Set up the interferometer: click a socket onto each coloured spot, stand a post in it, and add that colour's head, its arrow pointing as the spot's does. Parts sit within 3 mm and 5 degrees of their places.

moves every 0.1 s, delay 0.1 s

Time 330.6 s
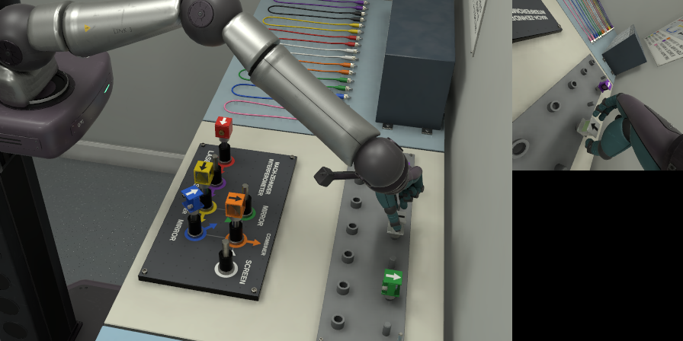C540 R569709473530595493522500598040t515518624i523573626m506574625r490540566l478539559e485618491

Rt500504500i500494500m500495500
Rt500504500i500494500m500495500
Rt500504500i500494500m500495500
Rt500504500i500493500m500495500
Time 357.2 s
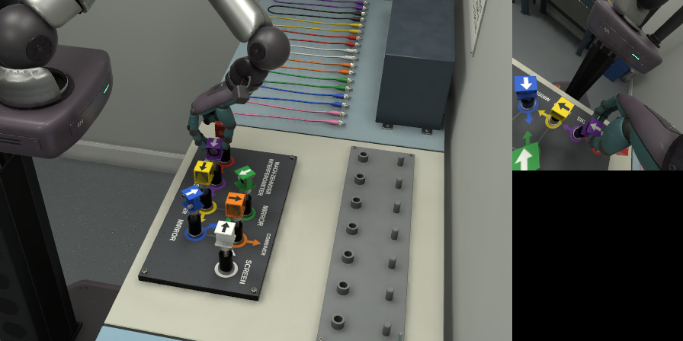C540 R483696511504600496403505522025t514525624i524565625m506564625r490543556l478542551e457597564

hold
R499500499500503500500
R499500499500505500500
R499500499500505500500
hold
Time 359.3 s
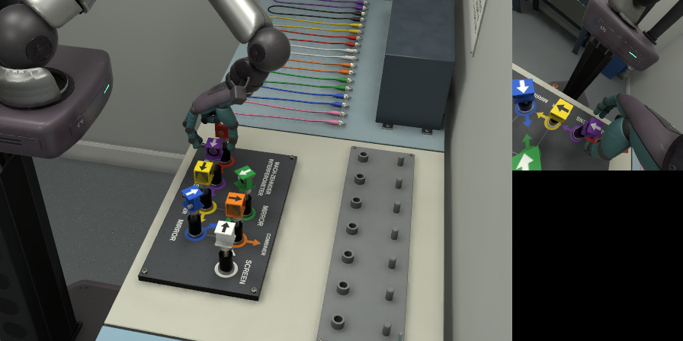C540 R483694511504600496404505527054t515512625i523581626m507581625r490540566l478540559e457595563

R497459496501492500500e482479501
R495460492501487501500l501499501
R493464487501484501500
R490469481501482502500
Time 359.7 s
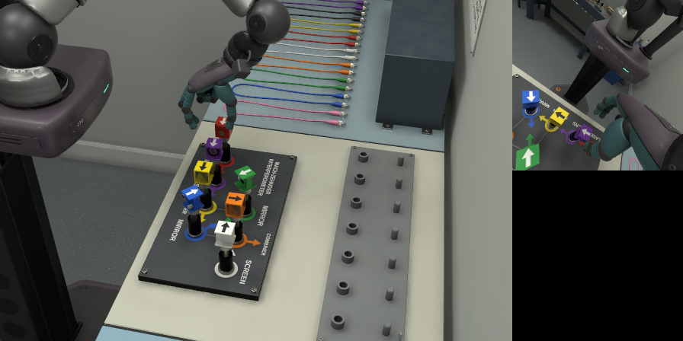C540 R482680509504600497401504514054t515512625i523581626m507581625r490540566l479539560e450587563

R487473476501481502500
R483477468501479502500
R479480462500477502500
R477482458500477502500
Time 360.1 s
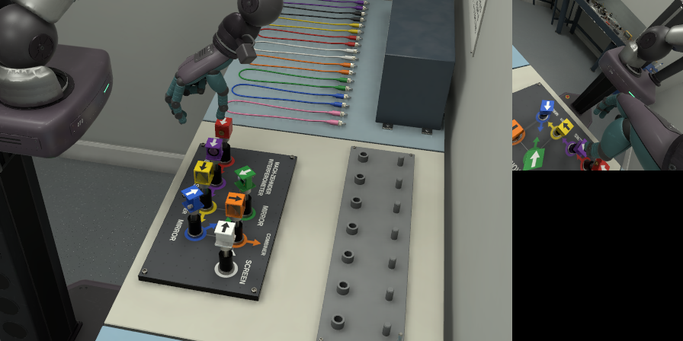C540 R477671499502600500401502488054t515512625i523581626m507581625r490540566l479539560e445580560

R477484458500478502500
R483488468500484502500
R489493480
R495497490
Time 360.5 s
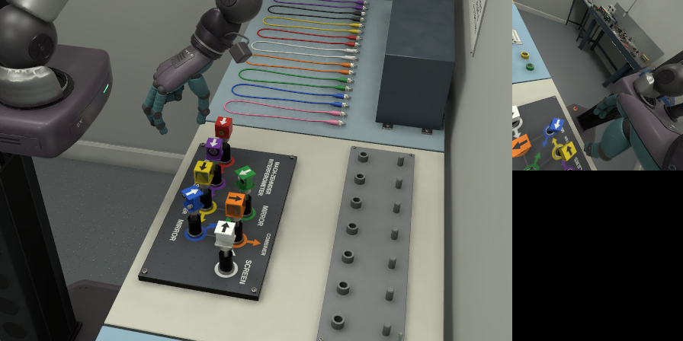C540 R470666487500600500405500467054t515512625i523581626m507581625r490540566l479539560e442575556

hold
R498499498
hold
hold
hold
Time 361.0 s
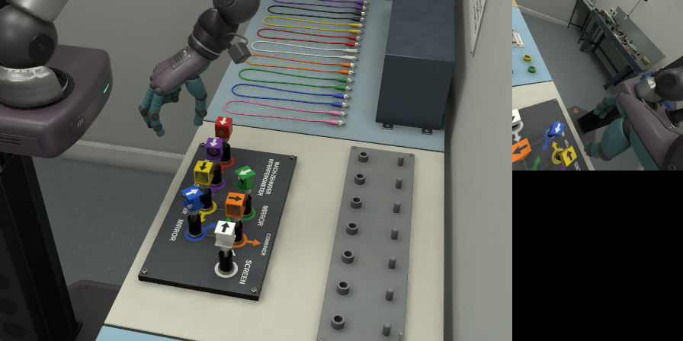C540 R470666486500600500406500467054t515512625i523581626m507581625r490540566l479539560e442575556

hold
hold
hold
hold
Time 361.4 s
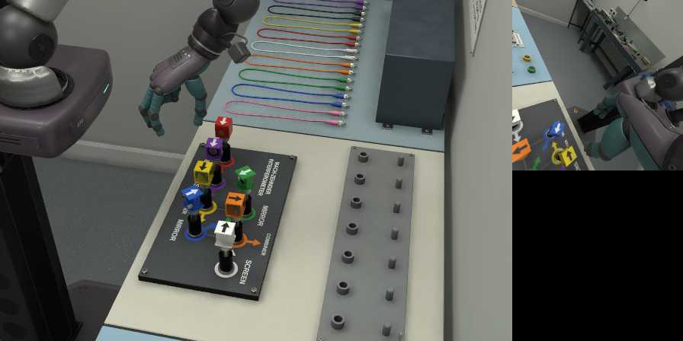C540 R470666486500600500406500467054t515512625i523581626m507581625r490540566l479539560e442575556

hold
hold
hold
hold
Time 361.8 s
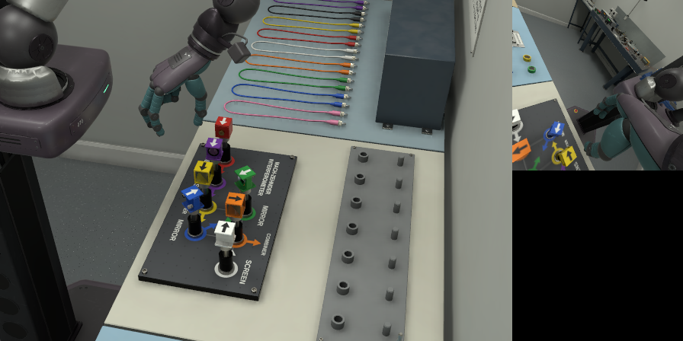C540 R470666486500600500406500467054t515512625i523581626m507581625r490540566l479539560e442575556

done
